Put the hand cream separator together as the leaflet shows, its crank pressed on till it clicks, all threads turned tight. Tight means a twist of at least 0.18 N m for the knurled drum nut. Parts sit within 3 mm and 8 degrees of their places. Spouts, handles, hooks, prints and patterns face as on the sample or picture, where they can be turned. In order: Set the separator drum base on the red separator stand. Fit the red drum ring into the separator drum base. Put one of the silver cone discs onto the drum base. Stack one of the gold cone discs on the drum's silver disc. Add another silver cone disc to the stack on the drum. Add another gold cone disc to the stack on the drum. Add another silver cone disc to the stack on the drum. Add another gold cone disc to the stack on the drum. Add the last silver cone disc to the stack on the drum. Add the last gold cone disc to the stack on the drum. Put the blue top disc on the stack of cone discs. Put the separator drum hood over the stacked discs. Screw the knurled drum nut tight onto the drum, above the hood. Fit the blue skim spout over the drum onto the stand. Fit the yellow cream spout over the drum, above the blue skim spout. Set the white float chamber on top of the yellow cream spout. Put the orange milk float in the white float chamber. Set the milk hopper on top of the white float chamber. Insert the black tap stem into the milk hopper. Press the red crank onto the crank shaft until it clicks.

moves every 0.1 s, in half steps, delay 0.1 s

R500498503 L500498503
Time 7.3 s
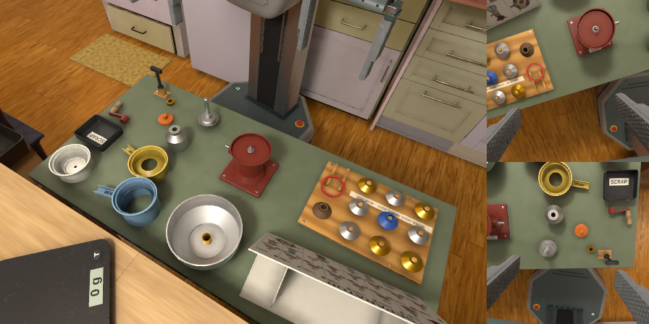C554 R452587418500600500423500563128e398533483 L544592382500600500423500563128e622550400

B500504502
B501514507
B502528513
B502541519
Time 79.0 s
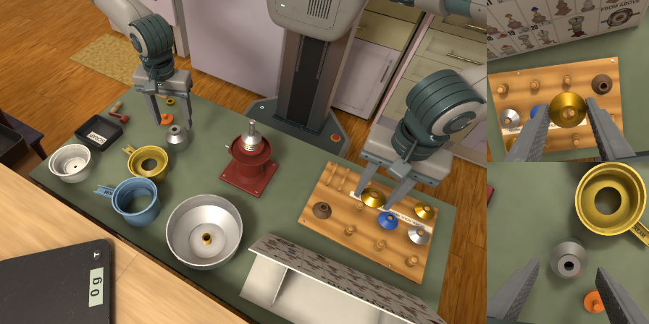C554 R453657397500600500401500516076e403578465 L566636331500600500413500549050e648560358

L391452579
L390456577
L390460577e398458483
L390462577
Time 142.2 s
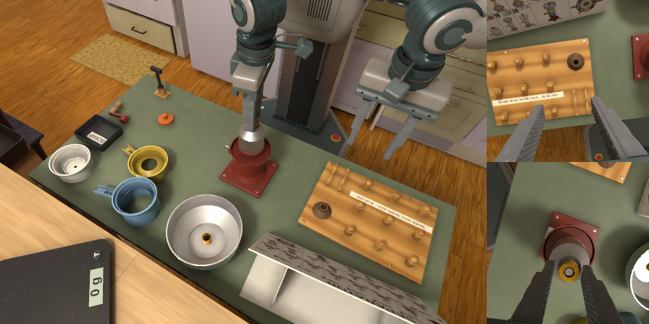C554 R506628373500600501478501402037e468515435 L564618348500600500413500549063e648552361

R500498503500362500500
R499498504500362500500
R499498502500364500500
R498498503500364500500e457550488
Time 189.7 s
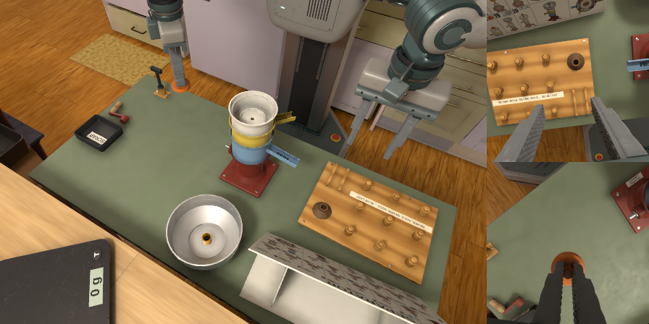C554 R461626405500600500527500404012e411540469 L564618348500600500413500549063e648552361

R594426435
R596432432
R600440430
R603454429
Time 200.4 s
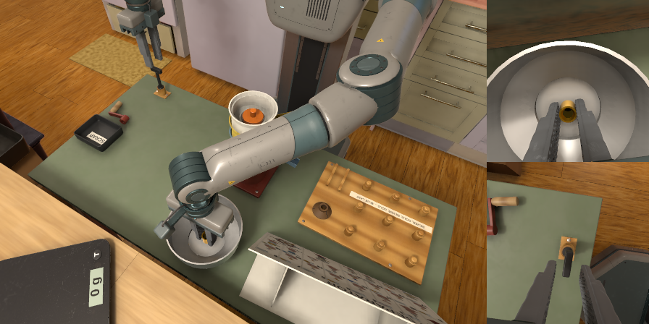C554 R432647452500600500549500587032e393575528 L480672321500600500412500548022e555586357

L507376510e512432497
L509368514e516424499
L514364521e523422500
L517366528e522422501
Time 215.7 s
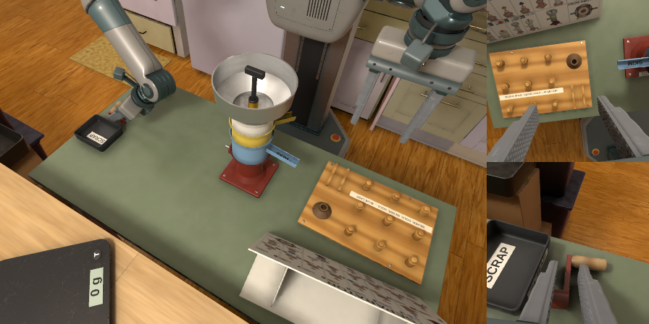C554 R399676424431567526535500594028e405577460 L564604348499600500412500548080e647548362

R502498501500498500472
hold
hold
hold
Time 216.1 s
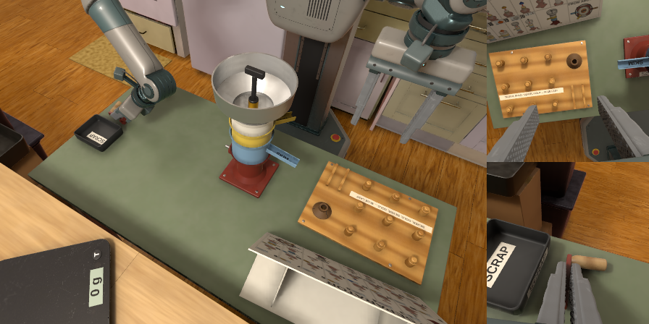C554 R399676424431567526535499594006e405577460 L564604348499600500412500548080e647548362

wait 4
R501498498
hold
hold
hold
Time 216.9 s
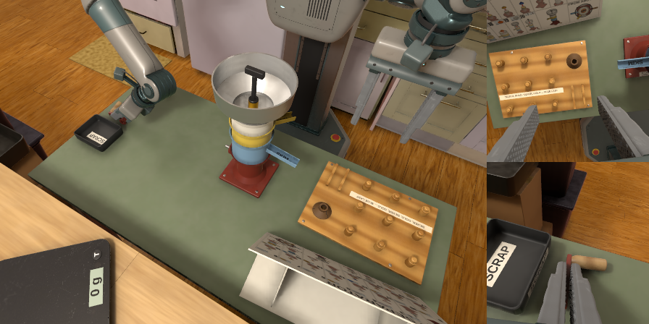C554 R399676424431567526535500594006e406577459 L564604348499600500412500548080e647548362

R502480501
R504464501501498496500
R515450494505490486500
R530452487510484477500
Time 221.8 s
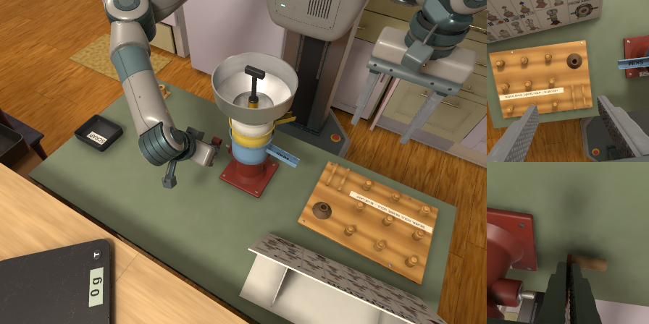C554 R481670386532577556413500549006e434596427 L564604348499600500412499548080e647547361

R527498488
R526498489
R523498490
R519498492
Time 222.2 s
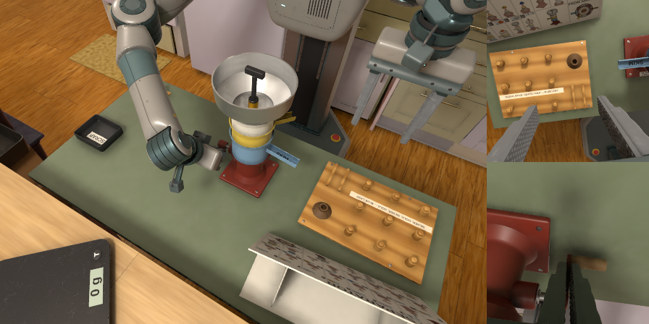C554 R486670384532577556413500549006e438597425 L564604348499600500412499548080e647547361

hold
hold
hold
hold
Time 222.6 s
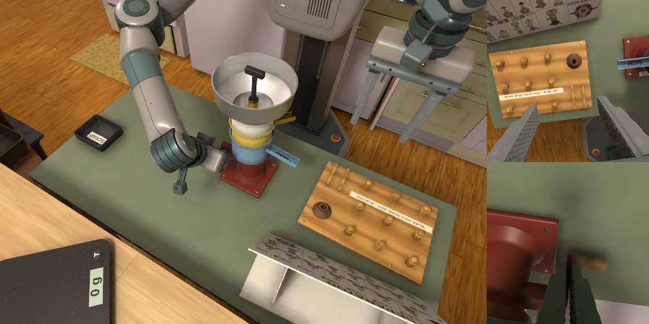C554 R488670383532577556413500549006e440597424 L563604348500600500412500548080e647547361

R510498497
R515498494
R520498490
R524498488
hold
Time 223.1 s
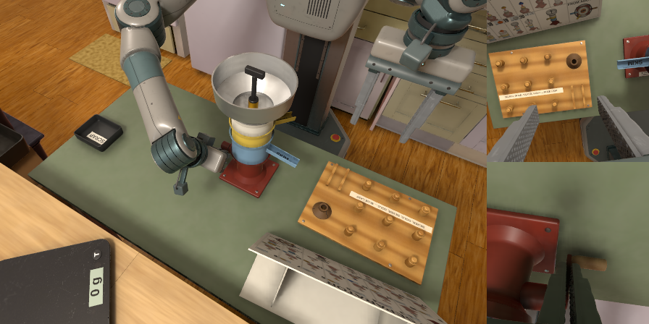C554 R488670383531577556413500549006e441597423 L563604348500600500412500548080e647547361

hold
R515500494
R507500498
R500500503
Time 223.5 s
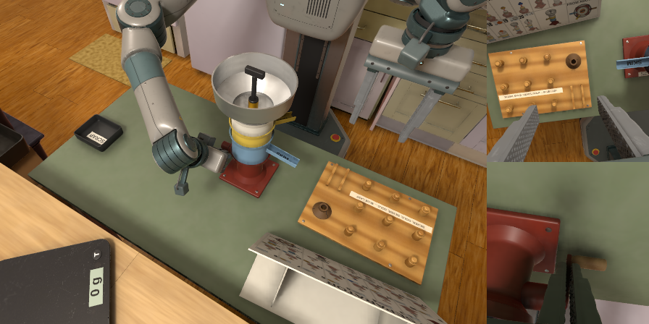C554 R488670383531577556413500548006e442597423 L563604349500600500412500548080e647547361

R494500505
hold
hold
R498500503
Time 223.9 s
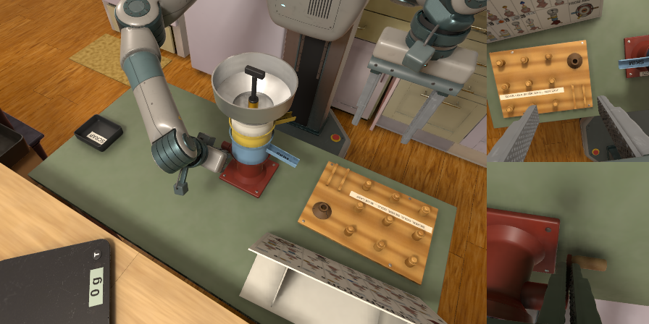C554 R488670383531577556413500549006e440597423 L564604348499600500412499548080e648547361

hold
hold
hold
R499500502
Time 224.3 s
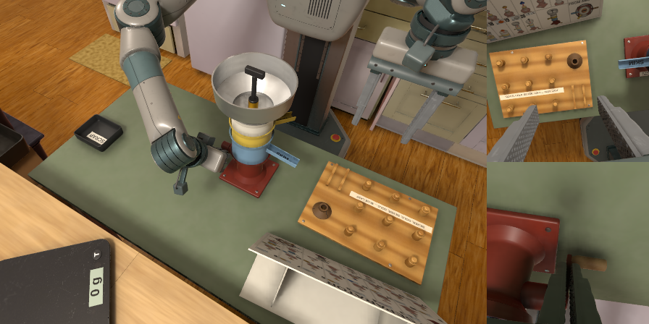C554 R488670383532577556413500549006e440597424 L564604348499600500412499548080e647547361

R500500500500500500510
R502500501500500500507
hold
R500498503
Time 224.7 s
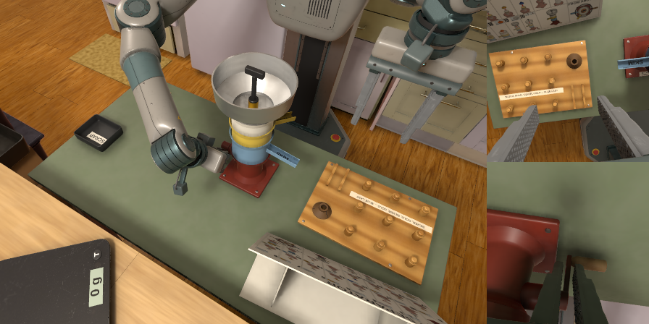C554 R488670382532576556413500549013e440598423 L564604348499600500412499548080e647547361

R497494500
R492480491
R486464479
R476448472496500502500
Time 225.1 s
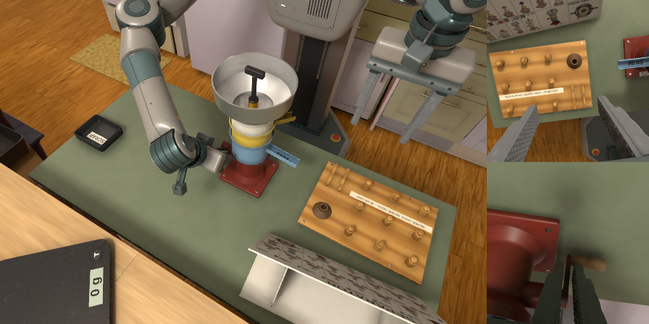C554 R487670382532576556413500549013e441597423 L564604348499600500412499548080e647547361

R465440476492500504500
R444434498483500510500
R424430521475500514540e415422557
R411428539468500519540
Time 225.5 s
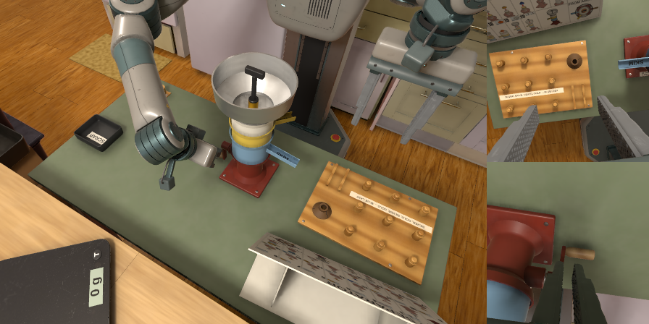C554 R481660378529580552413500549013e439591423 L564604348499600500412499548080e647547361

R412430544466500519540
R426440539471500516531
R443454530479500512500
R466472519488500506500
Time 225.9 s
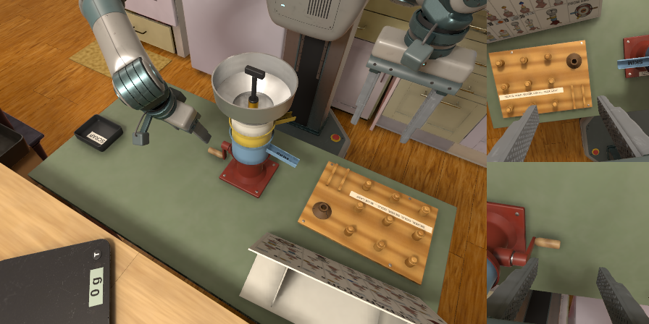C554 R467649385520591536413500549080e422577437 L564604348499600500412499548080e647547361

R484486511495500504500
hold
hold
hold
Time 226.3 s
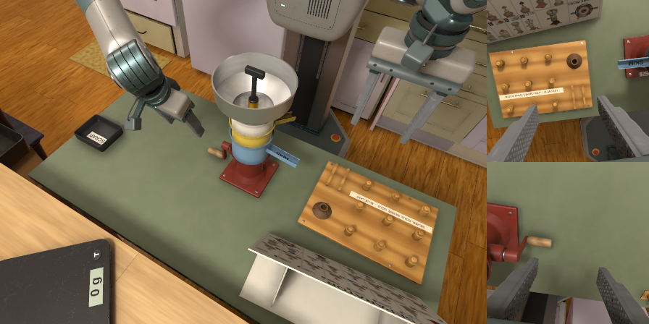C554 R464646386518593532413500549080e418574442 L564604348499600500412499548080e647547361

hold
hold
hold
hold
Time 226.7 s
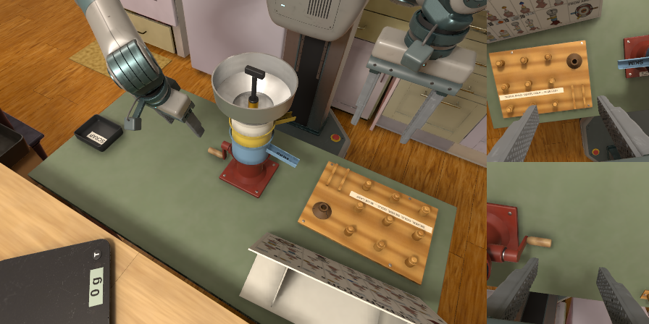C554 R464646386518593532413500549080e418574442 L564604348499600500412499548080e647547361

hold
hold
hold
hold
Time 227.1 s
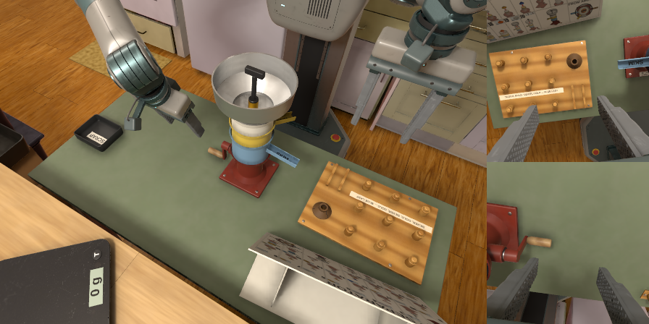C554 R464646386518593532413500549080e418574442 L564604348499600500412499548080e647547361

done
